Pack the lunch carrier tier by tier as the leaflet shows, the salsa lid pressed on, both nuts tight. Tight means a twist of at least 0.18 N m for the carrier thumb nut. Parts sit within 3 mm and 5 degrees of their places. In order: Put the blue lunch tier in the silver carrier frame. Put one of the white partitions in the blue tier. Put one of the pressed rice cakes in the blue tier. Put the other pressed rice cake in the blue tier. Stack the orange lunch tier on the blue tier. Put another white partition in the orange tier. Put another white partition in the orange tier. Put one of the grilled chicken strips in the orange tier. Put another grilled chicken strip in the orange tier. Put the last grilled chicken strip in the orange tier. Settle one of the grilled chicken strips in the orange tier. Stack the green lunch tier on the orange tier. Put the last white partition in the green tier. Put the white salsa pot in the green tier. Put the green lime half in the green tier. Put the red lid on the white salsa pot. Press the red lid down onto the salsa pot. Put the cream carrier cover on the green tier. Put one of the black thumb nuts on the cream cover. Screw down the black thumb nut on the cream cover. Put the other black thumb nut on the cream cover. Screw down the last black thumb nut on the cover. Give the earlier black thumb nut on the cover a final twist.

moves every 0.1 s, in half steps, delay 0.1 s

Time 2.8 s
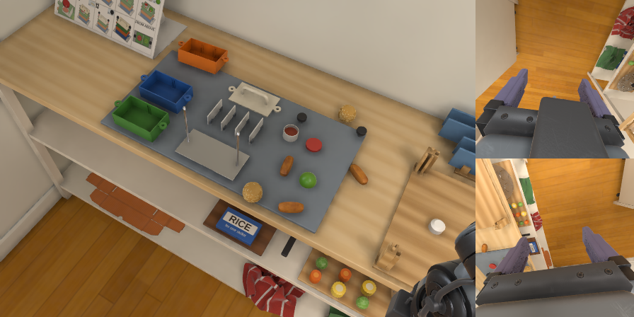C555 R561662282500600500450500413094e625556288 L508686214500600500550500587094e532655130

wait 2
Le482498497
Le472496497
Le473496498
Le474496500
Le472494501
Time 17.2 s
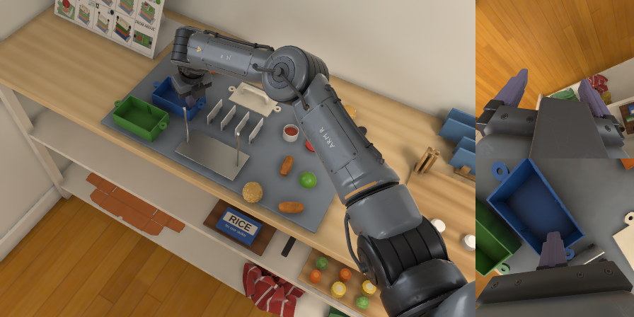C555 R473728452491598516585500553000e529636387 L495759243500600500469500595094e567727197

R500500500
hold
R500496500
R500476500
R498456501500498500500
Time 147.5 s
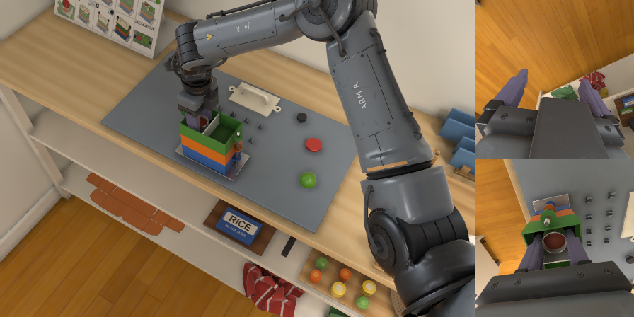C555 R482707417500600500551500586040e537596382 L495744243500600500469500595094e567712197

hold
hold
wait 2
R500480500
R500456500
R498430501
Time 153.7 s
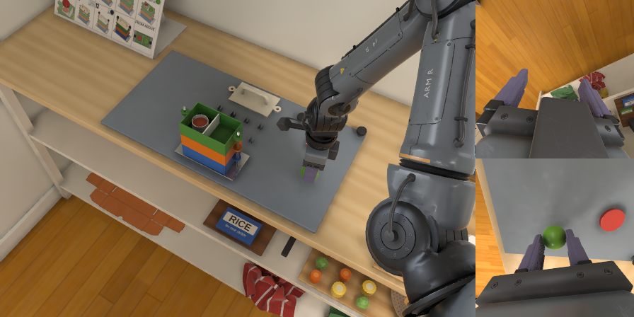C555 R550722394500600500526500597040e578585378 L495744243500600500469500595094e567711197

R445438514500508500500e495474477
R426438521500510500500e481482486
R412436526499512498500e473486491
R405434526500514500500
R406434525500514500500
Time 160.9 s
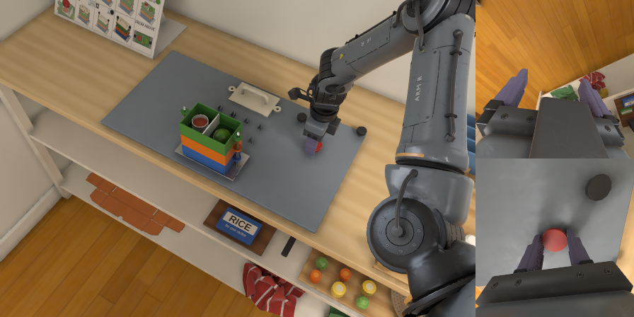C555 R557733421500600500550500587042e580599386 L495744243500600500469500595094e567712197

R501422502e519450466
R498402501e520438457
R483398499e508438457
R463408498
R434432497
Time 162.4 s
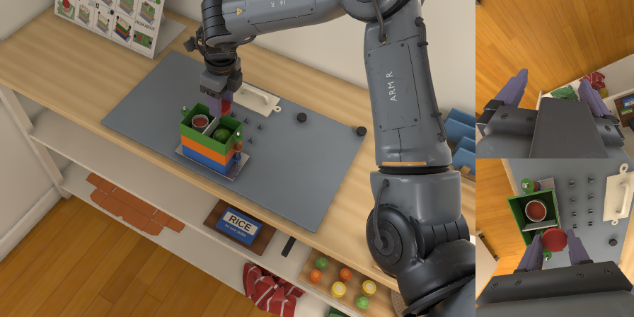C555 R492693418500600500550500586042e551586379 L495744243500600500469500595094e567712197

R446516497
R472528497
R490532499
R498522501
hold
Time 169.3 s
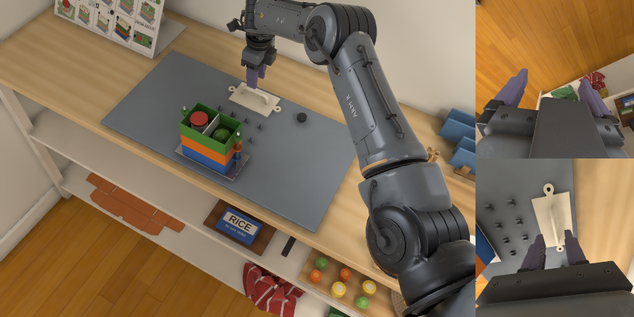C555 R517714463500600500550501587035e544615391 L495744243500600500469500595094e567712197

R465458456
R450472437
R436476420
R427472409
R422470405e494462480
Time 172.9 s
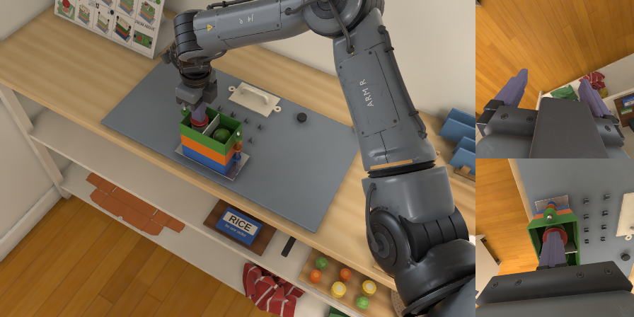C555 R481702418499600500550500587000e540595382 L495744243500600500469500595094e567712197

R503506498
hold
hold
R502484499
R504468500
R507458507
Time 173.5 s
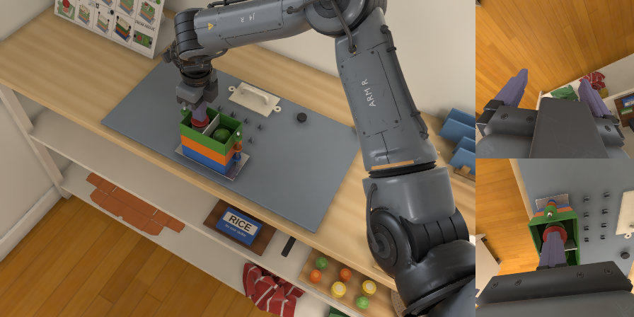C555 R482699417500600500550500586000e540594381 L495744243500600500469500595094e567712197

R512458516500500500536
R522480531
R534508545
R547526562
R558534575
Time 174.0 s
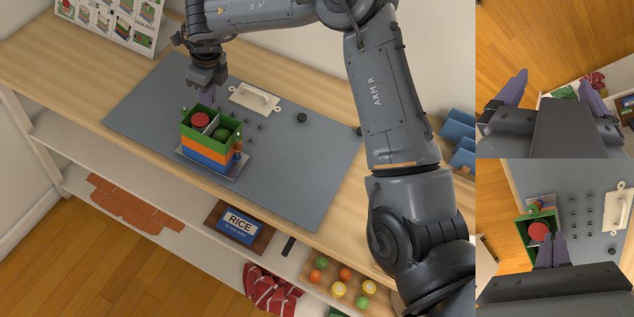C555 R488695425500600500550500586013e543591380 L495744243500600500469500595094e567712197

R565536582
R566538584
R565538587
R564538585
R560534578
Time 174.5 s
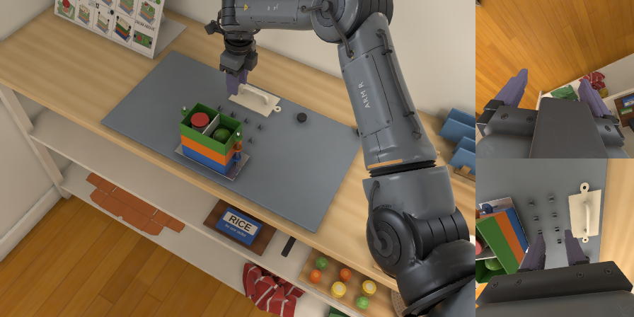C555 R506705449500600500550501586036e545601386 L495744243500600500469500595094e567712197

R553532568
R540536551
R525542531
R512540516
R503534505
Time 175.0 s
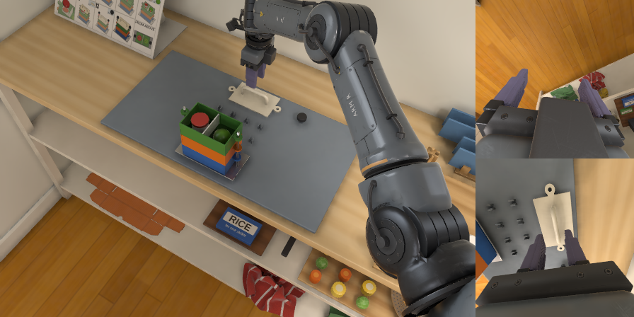C555 R517716463500600500550501587036e544615391 L495744243500600500469500595094e567712197

R499520503
hold
hold
hold
R502520499
R501540497499502498500
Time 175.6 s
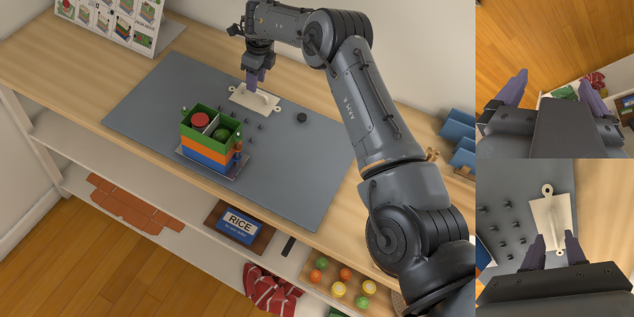C555 R517719464500600500550500587036e544619392 L495744243500600500469500595094e567712197

R499544498
R500536500
R500522500
hold
hold
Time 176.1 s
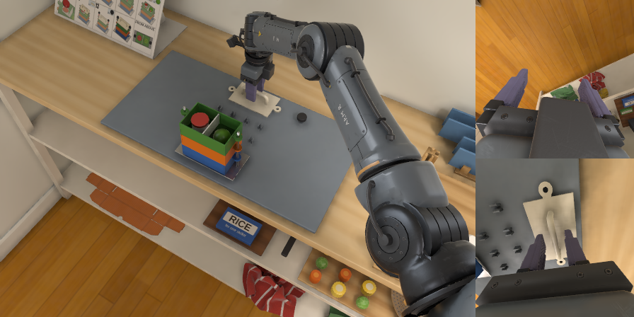C555 R518729463500600499551500586036e542626392 L495744243500600500469500595094e567712197

R500498500500500500464
hold
hold
hold
hold
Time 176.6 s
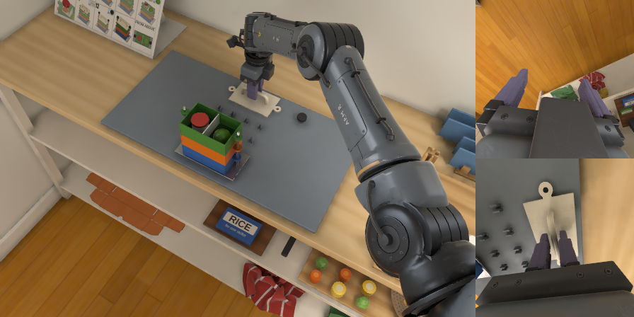C555 R518729463500600499551500586012e542626392 L495744243500600500469500595094e567712197

hold
hold
hold
R500480500
R501456502
R499428503
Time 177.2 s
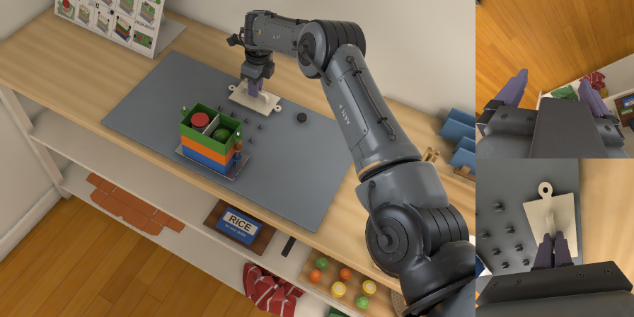C555 R518726463500600500551500586009e543625392 L495744242500600500469500595094e567712197

R498408497
R489404479500500500500
R477414460
R463434438
R453450419e514434474
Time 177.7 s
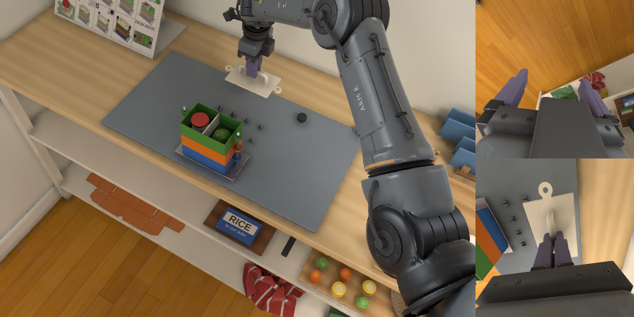C555 R514702457500600501551499586009e545605388 L495744243500600500469500595094e567712197

R447458406
R443458401
R443458401
R442458402
R446462409
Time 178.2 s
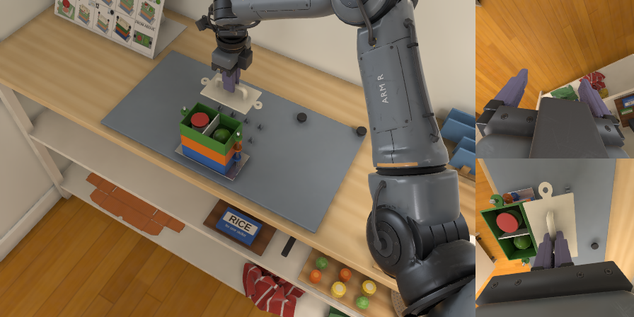C555 R499690431500600500551499586009e549588380 L495744243500600500469500595094e567712197

R454470420
R466488439
R476508459
R486524478
R496530493
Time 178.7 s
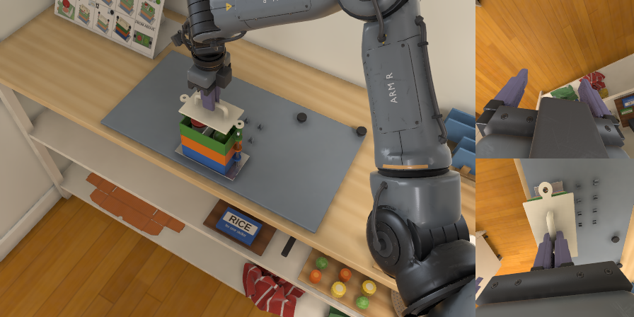C555 R489687414500600500551500586009e548583376 L495744243500600500469500595094e567712197

R499520498
hold
hold
R501500502
R501504502
R500508500503498501500
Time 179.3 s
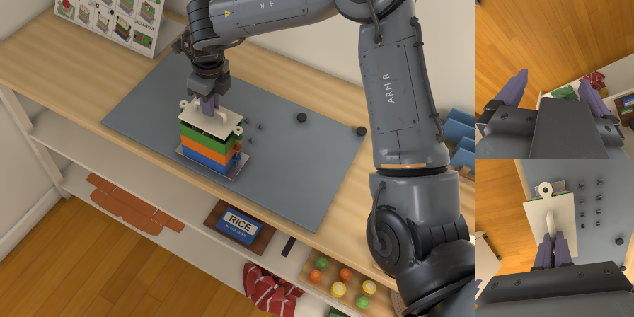C555 R488690413500600500551500586009e548585377 L495744243500600500469500595094e567712197

R500510500
R500512500
R500512500
R500510500
R500510500
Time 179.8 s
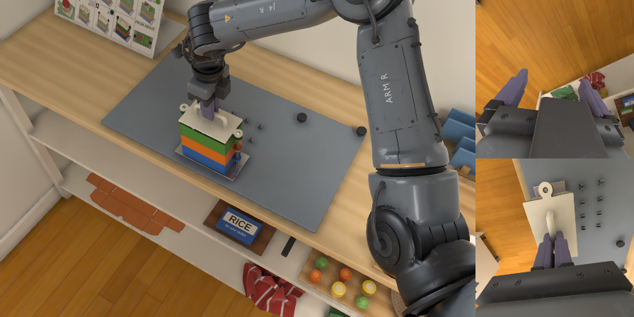C555 R489694413500600501550499587009e547586378 L495744243500600500469500595094e567712197

R500510500
R500508500
R498504501
R500504500
hold
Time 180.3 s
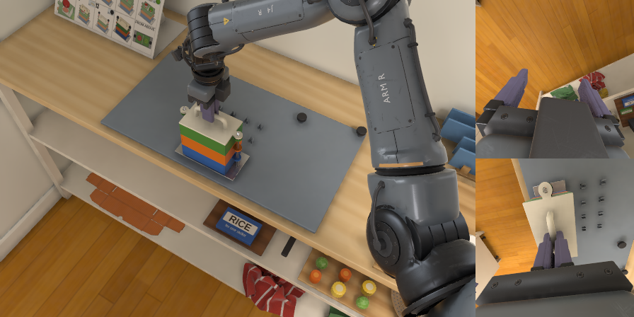C555 R488695413500600501550499587009e547587379 L495744243500600500469500595094e567712197

hold
R500500500500500500500
hold
hold
hold
R500500500500500500515
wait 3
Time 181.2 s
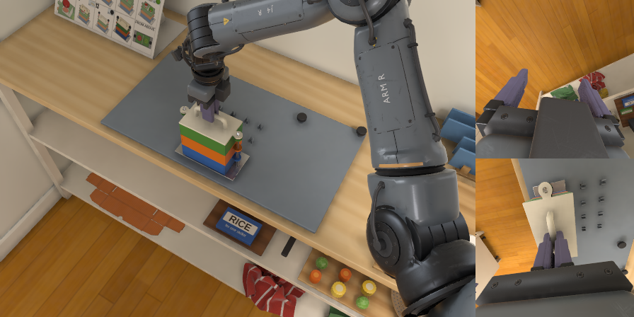C555 R488695413501600501550499587010e547587379 L495744243500600500469500595094e567712197

hold
hold
R500494500
R500478500
R501460502
R506446501
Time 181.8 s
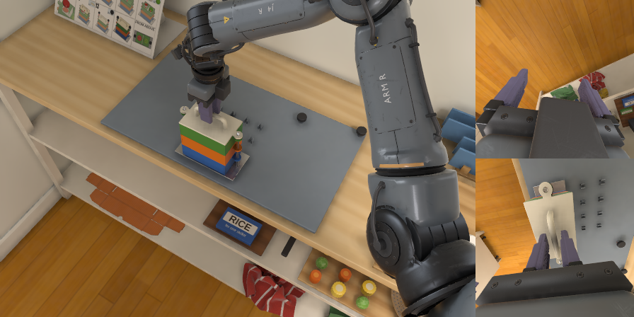C555 R488693413500600501550499587024e547586378 L495744243500600500469500595094e567712197

R516450506500496500520
R531478516500490500500
R552510526500488500500
R568532532500484500500
R579546537500480500500
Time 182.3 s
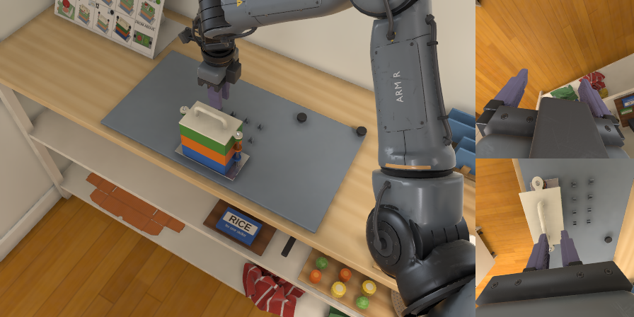C555 R496685417500600501545499589024e553581375 L495744243500600500469500595094e567712197

R585552543500480500500
R589552545500478500500
R590554544500478500500
R592554543500478500500
R592554543500478500500
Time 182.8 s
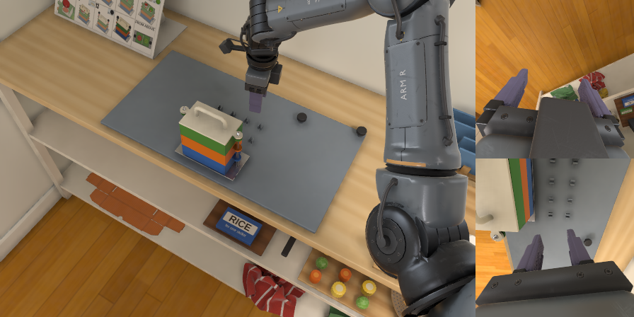C555 R520699428500600500526500597044e560584379 L495744243500600500469500595094e567712197

R591552546500478500500
R587552544500478500500
R577548538500482500500
R562540529500486500500
R545532521502490499500
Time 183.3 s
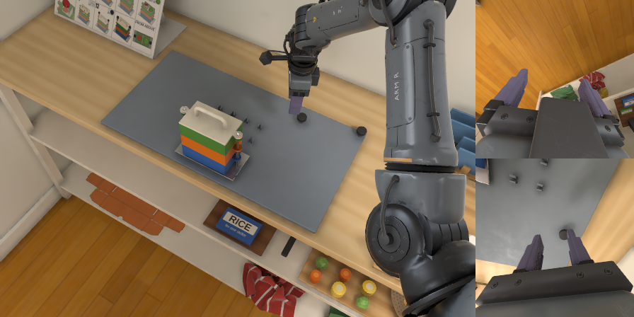C555 R544714440500600500505500600044e564592384 L495744243500600500469500595094e567712197

R522530512502494499500
R508526505
R501514502
hold
hold
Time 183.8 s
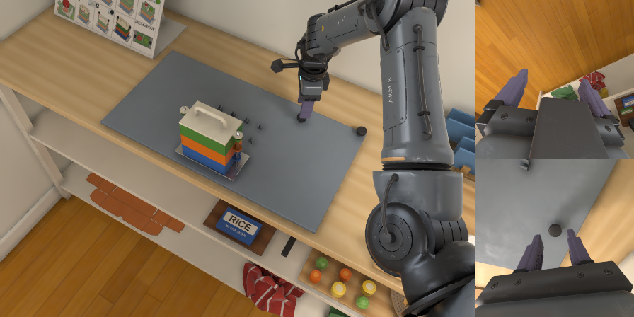C555 R550721443500600500500500600044e564598387 L495744243500600500469500595094e567712197

R500520500
R500542500
R499546498e503534515
R500538500501500502500e506530513
R501522502e500518507
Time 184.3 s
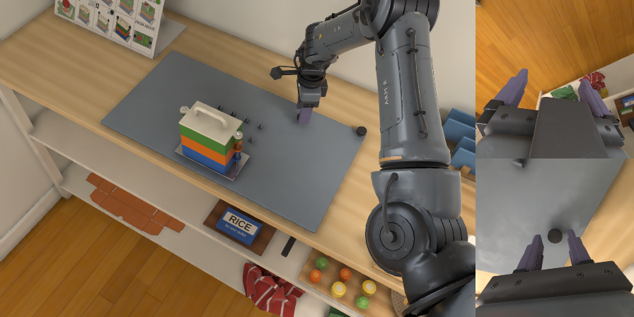C555 R550729443500600500500500600044e564603389 L495744243500600500469500595094e567712197

R501508502
R500500500
R499500498500500500460
R500500500500500500460
R500500500500500500460
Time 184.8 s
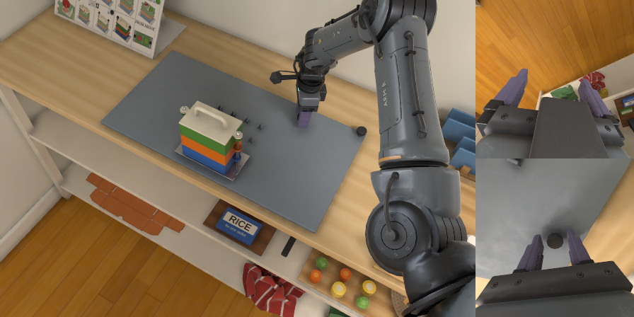C555 R550732443500600500500500600044e564605390 L495744243500600500469500595094e567712197

hold
R500500500500500500464
hold
hold
hold
R500480500
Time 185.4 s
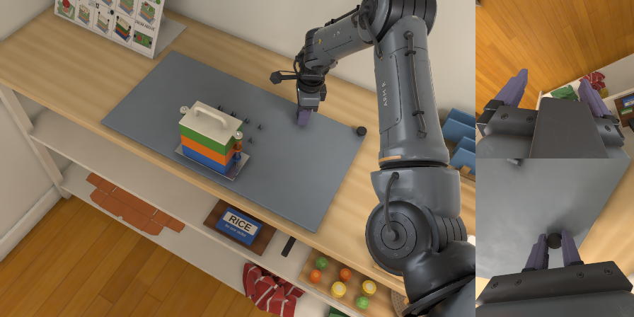C555 R550732443500600500500500600026e564605390 L495744243500600500469500595094e567712197

R497460499500498500500
R486454497500490500500
R469456492500482500500
R445456485499470498500
R426454481499458498500
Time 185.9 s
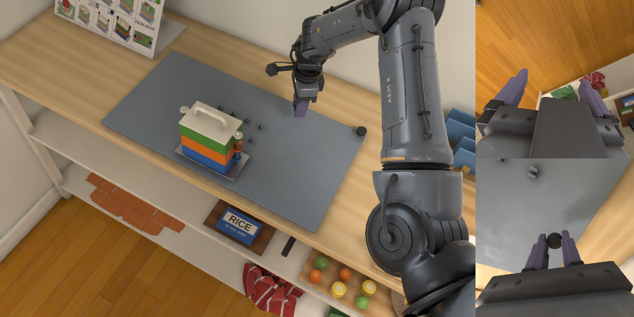C555 R545721442500600501489499599026e563598387 L495744243500600500469500595094e567712197

R414450477500450500500
R407446474498446501500
R404446473498444501500
R403444475500444500500
R403444475500444500500e457474473
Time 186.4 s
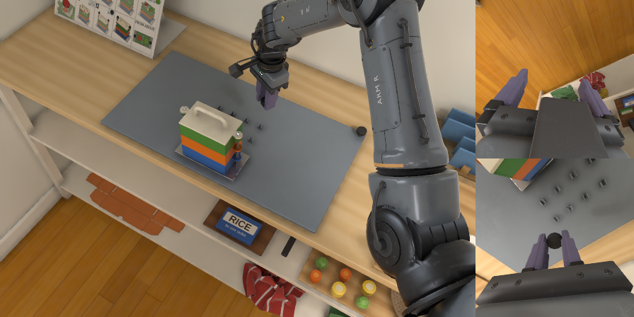C555 R520706435500600500442500582026e551588380 L495744243500600500469500595094e567712197

R403444475500444500500
R403444475500444500500
R404444473500444500500
R403444475498444501500
R406446475498446501500
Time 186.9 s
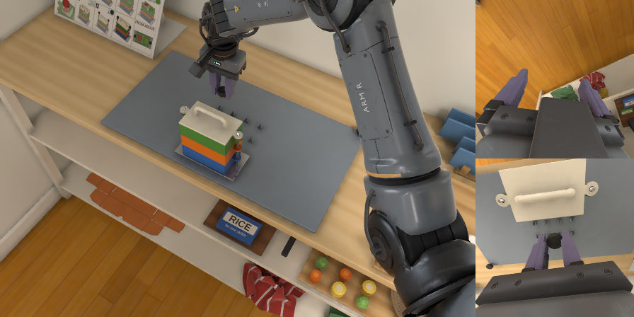C555 R493690428500600500408500539026e537581371 L495744243500600500469500595094e567711197

R417452478500452500500
R430466481500460500500
R451498486500472500500
R469530492500482500500
R483540496500490500500
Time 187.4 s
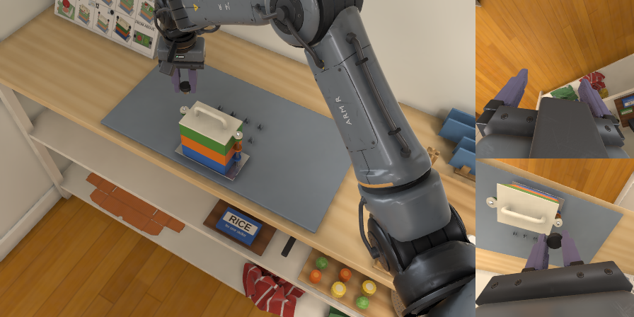C555 R473683423500600500400500502026e525581364 L495744243500600500469500595094e567711197

R494536499
R500522500
hold
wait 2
R501502502
R501506502
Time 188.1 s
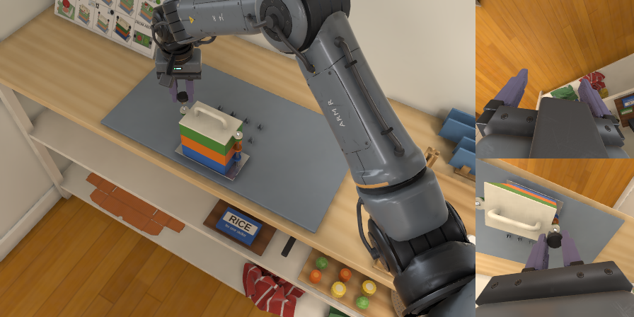C555 R472690423500600500400500499026e522585366 L495744243500600500469500595094e567711197

R500510500
R498512501
R498512501
R500510500
R500510500
